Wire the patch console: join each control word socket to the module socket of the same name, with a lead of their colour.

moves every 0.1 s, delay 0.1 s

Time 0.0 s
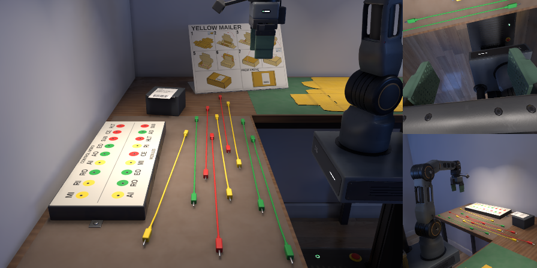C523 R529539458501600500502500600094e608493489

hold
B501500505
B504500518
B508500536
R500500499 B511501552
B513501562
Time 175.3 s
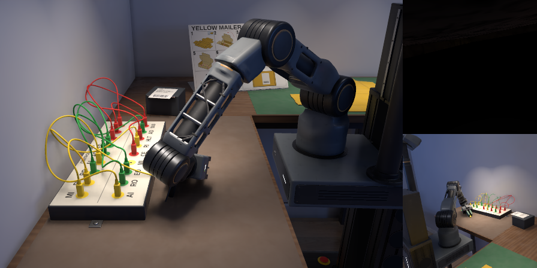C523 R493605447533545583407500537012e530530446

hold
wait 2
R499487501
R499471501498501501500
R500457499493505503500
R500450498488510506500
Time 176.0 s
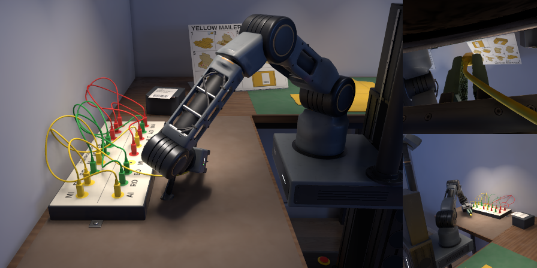C523 R493597447533548581408500538011e533523450

R499449497482516509500
R497453496479519512500
R494455494479519514500
R492455493480519516500
R488456493481520518500
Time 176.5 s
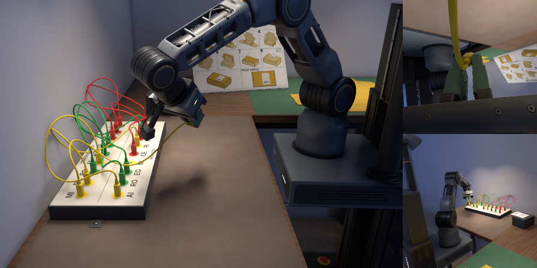C523 R491572445540577551422499563011e541509462

R481458492482520519500
R470468490484519520500
R460480488485519522500
R454499488487520523500
R454515490489520524500
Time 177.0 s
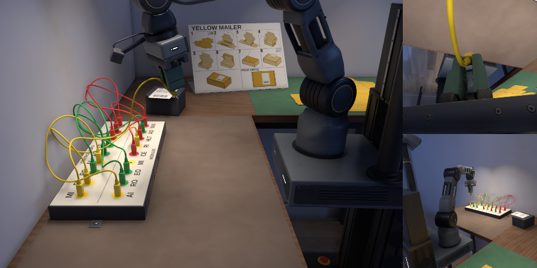C523 R475553439513599507455500589011e546503471

R460528495491519525500
R470537501493519525500
R485544508495519525500
R498549511497517524500
R502553508499511517500
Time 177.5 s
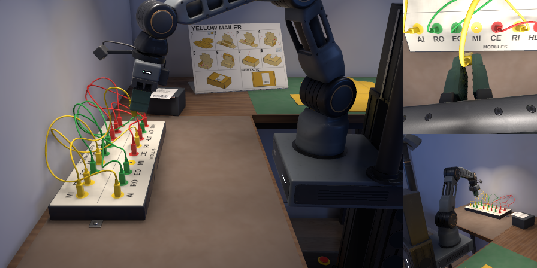C523 R459569439471596497488500599011e550501473

R498555503500505508500
R489541500500502503500
R484522500
R489509500
hold
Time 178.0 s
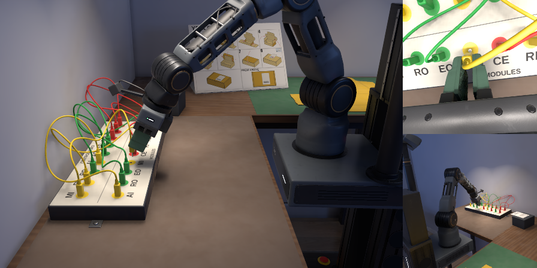C523 R454592441455589500500500600011e544504470

hold
hold
R505503500
R509506500
R504505500
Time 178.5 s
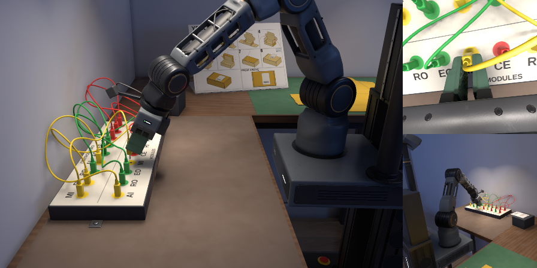C523 R455592441455589500499500600011e545504470

R497504500
R494504500
R494503500
hold
hold
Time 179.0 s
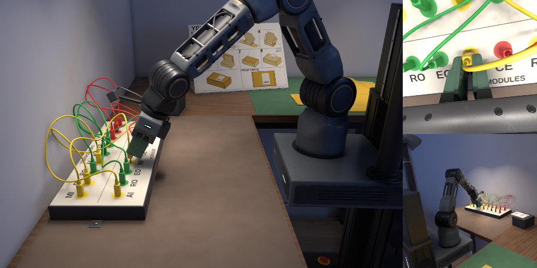C523 R454594441455589500499500600011e543505470

R500503500
R501505500
R502505500
hold
hold
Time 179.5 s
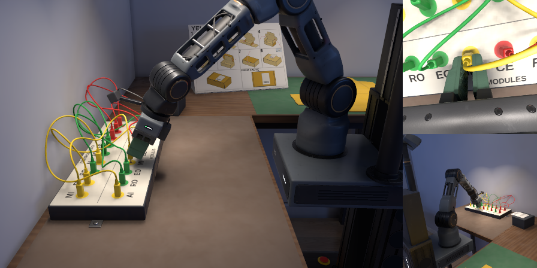C523 R455595441455589500499500600011e543505470

R501506500
R502511499
R501514499
R500515499
R500513499
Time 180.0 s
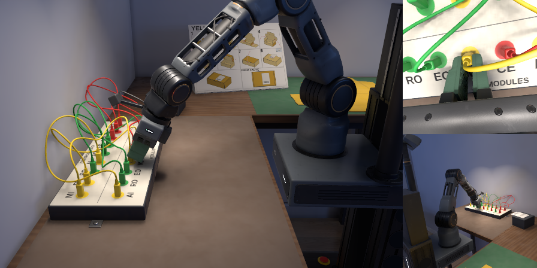C523 R455598441454589500500500600011e542506469

R500511499
R500505499
R500499499
R500498499
hold
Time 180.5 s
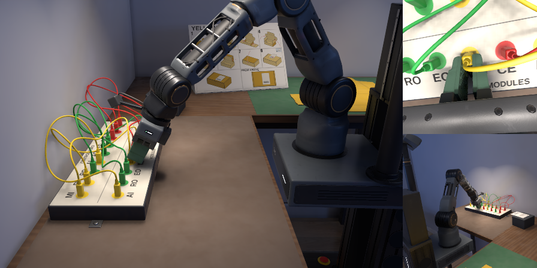C523 R455598441455589500500500600011e543506469

hold
R500497499
hold
hold
R501497499500500500510
hold
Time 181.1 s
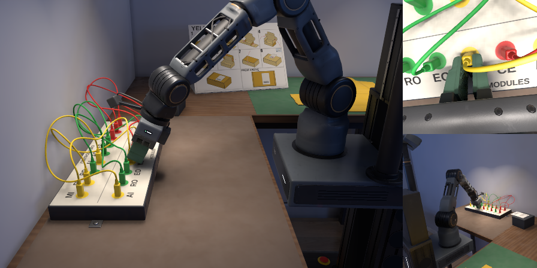C523 R455598441456590500500499600011e542506469

hold
hold
hold
hold
R504491500500500500507
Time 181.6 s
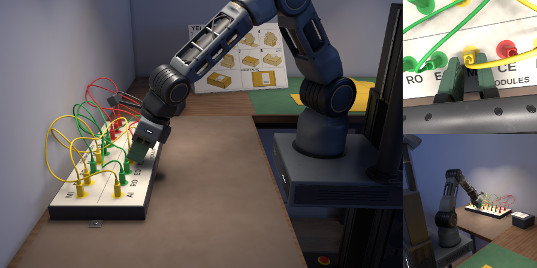C523 R455597440456590500500499600021e543506469

R511475501
R516459501
R517449500
R523447501
R533452503
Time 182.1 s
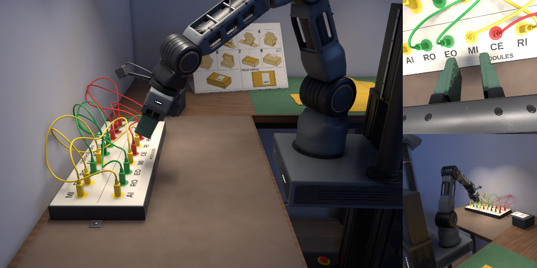C523 R462577440455589500499500600028e553499473

R543459504
R550467505
R547476505
R537484505
R523492503
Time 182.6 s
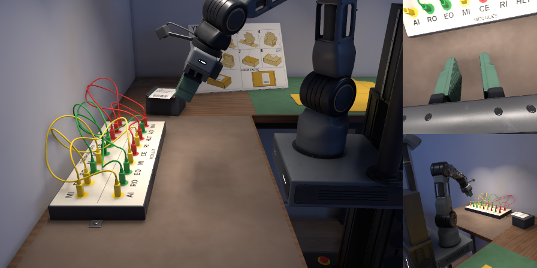C523 R487558443455589500499500600028e580492486

R509497501
hold
hold
hold
hold
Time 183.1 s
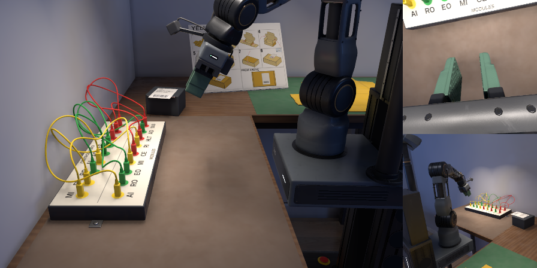C523 R490557443456590500499499600028e582492487

hold
hold
hold
hold
hold
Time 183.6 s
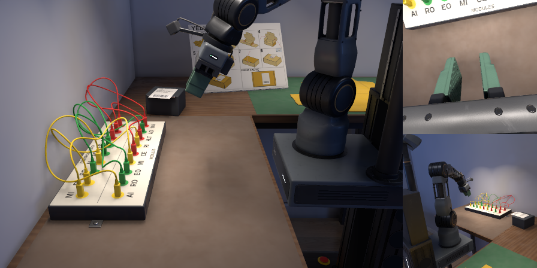C523 R490557443456590500500499600028e582492487

done
